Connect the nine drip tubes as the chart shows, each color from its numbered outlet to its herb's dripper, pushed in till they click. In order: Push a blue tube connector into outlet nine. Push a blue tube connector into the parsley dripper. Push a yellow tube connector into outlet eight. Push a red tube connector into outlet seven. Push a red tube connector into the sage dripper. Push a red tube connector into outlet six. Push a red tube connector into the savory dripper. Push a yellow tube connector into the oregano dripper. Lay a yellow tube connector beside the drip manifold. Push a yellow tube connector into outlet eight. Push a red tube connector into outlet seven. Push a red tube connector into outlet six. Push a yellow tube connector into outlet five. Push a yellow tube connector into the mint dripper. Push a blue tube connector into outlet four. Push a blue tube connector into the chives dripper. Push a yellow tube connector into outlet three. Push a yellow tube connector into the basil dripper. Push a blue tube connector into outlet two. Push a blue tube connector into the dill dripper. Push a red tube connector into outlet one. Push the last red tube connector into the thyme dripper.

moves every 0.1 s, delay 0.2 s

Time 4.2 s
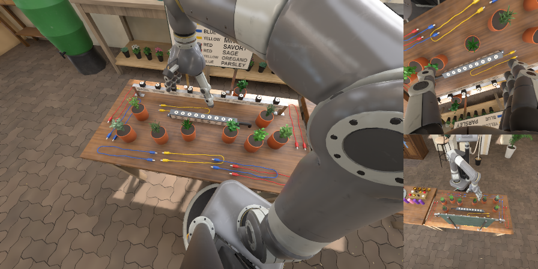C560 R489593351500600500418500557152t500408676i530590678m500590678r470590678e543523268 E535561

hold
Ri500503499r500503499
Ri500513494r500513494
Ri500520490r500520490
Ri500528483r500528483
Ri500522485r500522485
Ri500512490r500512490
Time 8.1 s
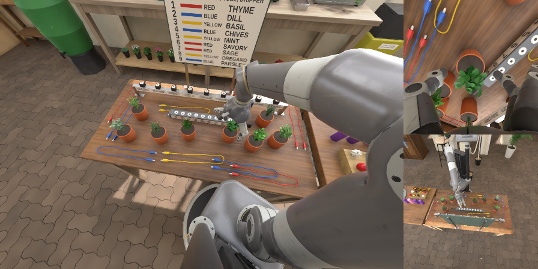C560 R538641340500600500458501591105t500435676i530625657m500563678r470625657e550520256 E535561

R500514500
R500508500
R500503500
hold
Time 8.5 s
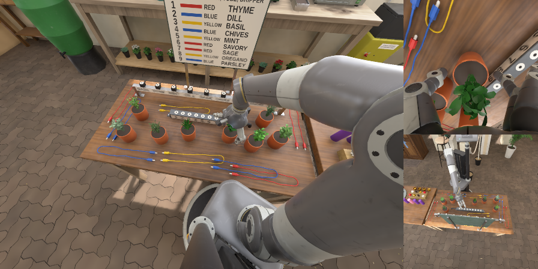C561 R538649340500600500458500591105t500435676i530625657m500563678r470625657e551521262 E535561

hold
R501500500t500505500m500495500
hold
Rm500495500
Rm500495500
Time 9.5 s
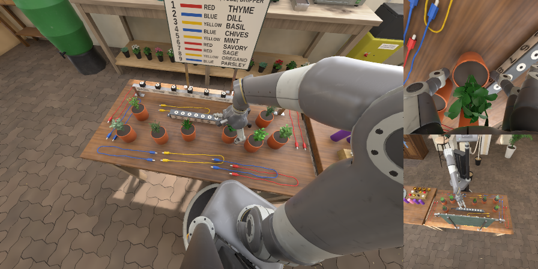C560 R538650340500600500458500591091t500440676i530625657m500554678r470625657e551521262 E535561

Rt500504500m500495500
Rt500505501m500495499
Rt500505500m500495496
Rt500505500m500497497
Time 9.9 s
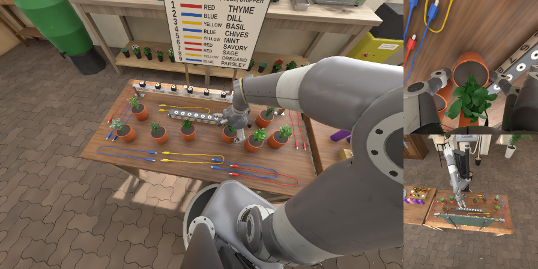C560 R538650340500600500458500591080t500444676i530625657m500548678r470625657e551521262 E535561

Rt500505500m500501501
Rt500501500
Rt500504500i500499501m500492499r500498502
Rt500508499i500495504m500483496r500493506
Rt500512499i500491507m500479495r500493506
Ri500492507m500483496r500492506
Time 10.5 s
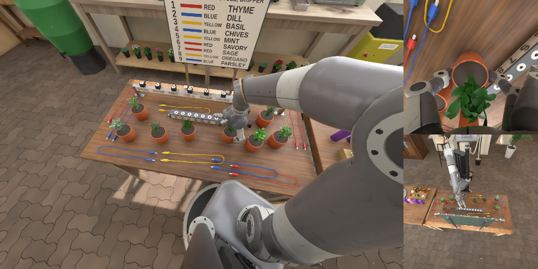C560 R538650340500600500458500591075t500449676i530624657m500546677r470624657e551521262 E535561

Rt500513499i500492506m500483495r500492506
Ri500492506r500492506
Ri500492505r500492505
Ri500492505r500492505
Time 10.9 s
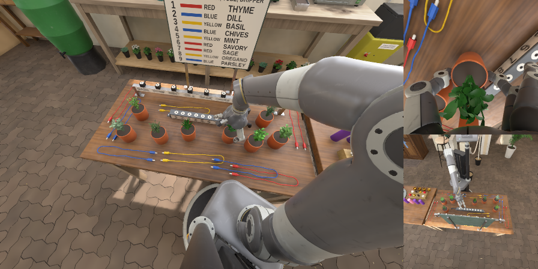C560 R538650340500600500458500591071t500449676i530615665m500543675r470615664e551521262 E535561

Ri500492505r500492505
R500498499i500492505r500492505
R501497498r500492505
R505497494
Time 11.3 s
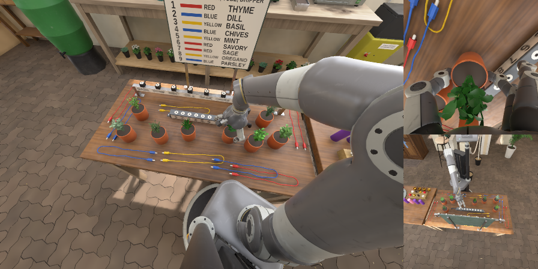C560 R538650340500600500458500591071t500449676i530606671m500543675r470606671e551521262 E535561

R508497490
R510498486
R510499486
R509500489
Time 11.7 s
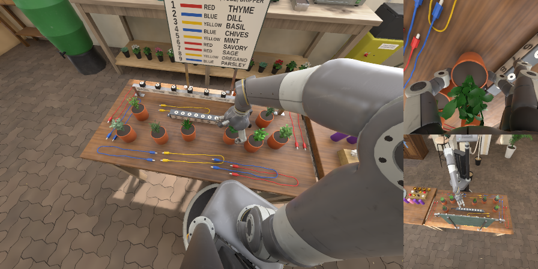C560 R540649337500600500458500591071t500449676i530600675m500544675r470598675e551520258 E535561

R506501493
R503501497
R501501499
hold
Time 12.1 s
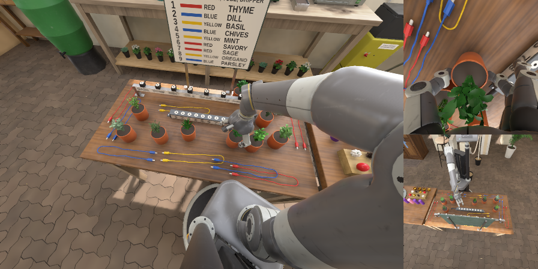C560 R544650333500600500458500591071t500449676i530600675m500544675r470598676e551520255 E535561

hold
Rm500484497
R500500500t500506500m500492499
Rt500499500m500500501
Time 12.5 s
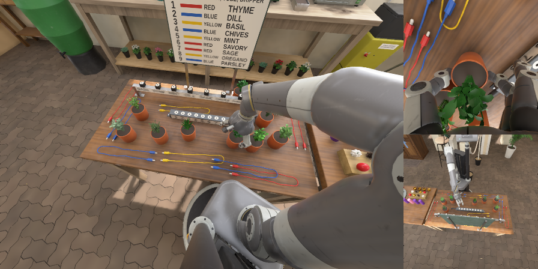C560 R544650333500600500458500591071t500449676i530600675m500544675r470598676e551520255 E535561

Rt500498500m500501503
Rt500497500m500502503
Rt500496500m500502502
Rt500491500i500508495m500510501r500509495
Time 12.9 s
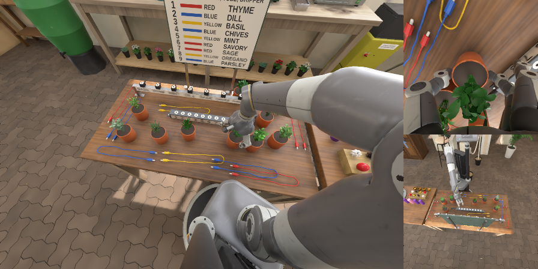C560 R544650333500600500458500591075t500448676i530600675m500546677r470598676e551520255 E535561

Rt500486500i500514491m500516500r500515491
Rt500489500i500518487r500519487
Ri500514490r500517487
Rt500498500i500512491r500512490
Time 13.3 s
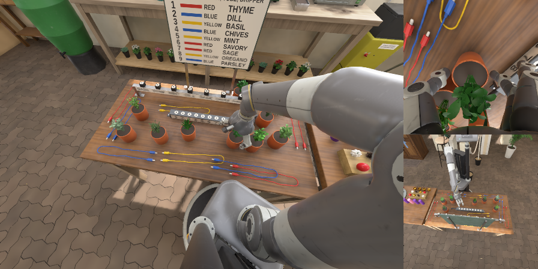C560 R544650333500600500458500591096t500438676i530609669m500558678r470608670e551520255 E535561

Ri500508494r500508494
Rr500504497
hold
hold
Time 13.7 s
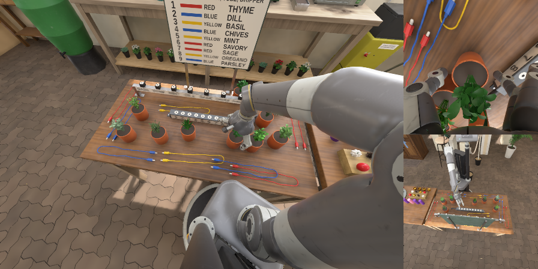C560 R544650333500600500458500591104t500435676i530624658m500563678r470624658e551520255 E535561

Rr500502498
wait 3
R500497500e500497500
R500491500e500491500
R500486500e500485501
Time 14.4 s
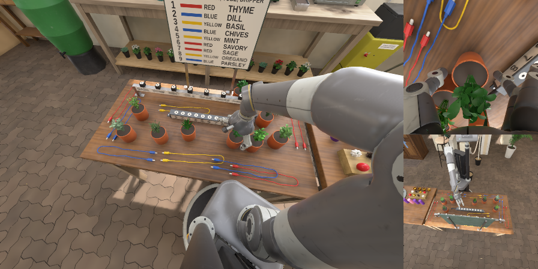C561 R544650333500600500458500591105t500435676i530624657m500563678r470622659e551520255 E535561

R500481500e500481501
R500477500e500479499
R500473500e499478496
R500475500e499479498
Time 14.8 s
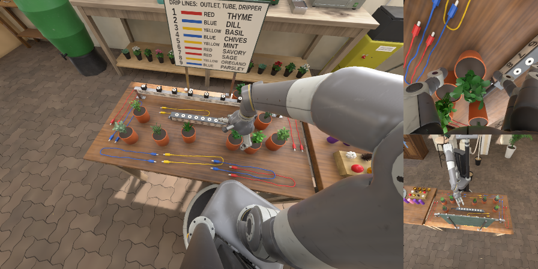C561 R544650333500600500458500591105t500435676i530624657m500563678r470622659e551521255 E535561

R500479500e500479500
R500481500e501480501
R500480500e500480500
R500480500e500480501
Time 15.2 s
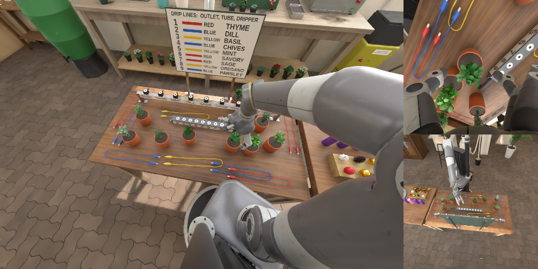C561 R544648333500600500458500591105t500435676i530624657m500563678r470622659e551521254 E535561

R500480500e500479501
R501480500e500479501
R500479500e500479500
R500479500e500479500
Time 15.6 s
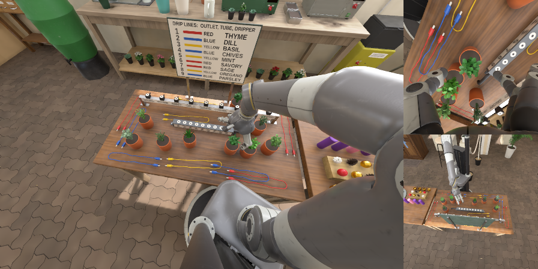C560 R544648333500600500458500591105t500435676i530624657m500563678r470622659e551521254 E535561

R500479500e500479500
R500479500e500479500
R500479500e500479500
R500479500e500479500
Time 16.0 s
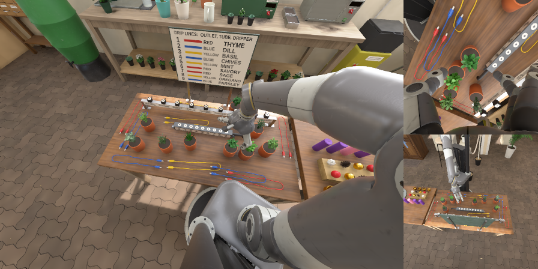C560 R544648333500600500458500591105t500435676i530624657m500563678r470622659e551521254 E535561

R500479500e500479500
R500481500e501480502
R500486500e501480504
R500492499e501487504
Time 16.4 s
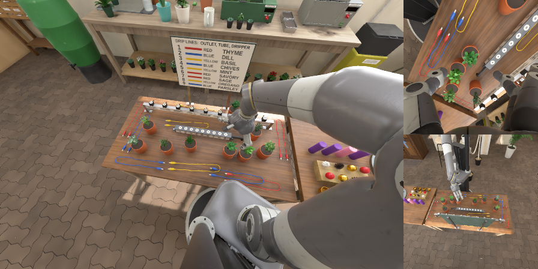C560 R544648333500600500458500591105t500435676i530624657m500563678r470622659e551521254 E535561

hold
hold
hold
hold
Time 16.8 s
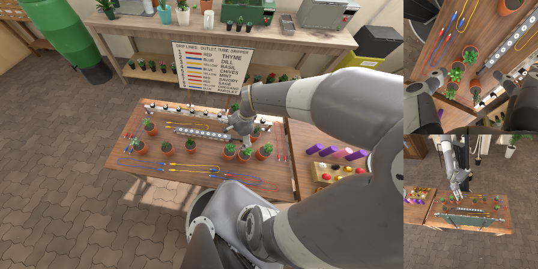C560 R544650332500600500458500591105t500435676i530624657m500563678r470622659e551520255 E535561

hold
hold
R501500500e500497503
Re501494506
Re502490509
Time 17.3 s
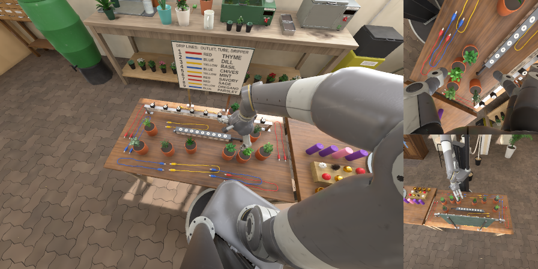C560 R544650333500600500458500591105t500435676i530624657m500563678r470622659e551520255 E535561

Re502488511
Re502486513
Re503486514
Re503486514
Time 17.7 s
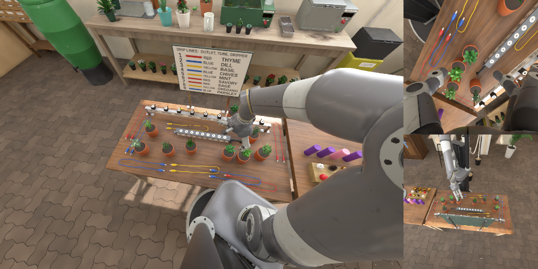C560 R544656333500600500458500591105t500435676i530624657m500563678r470622659e552521259 E535561

Re502487512
R500499500e502490510
Re501493506
hold
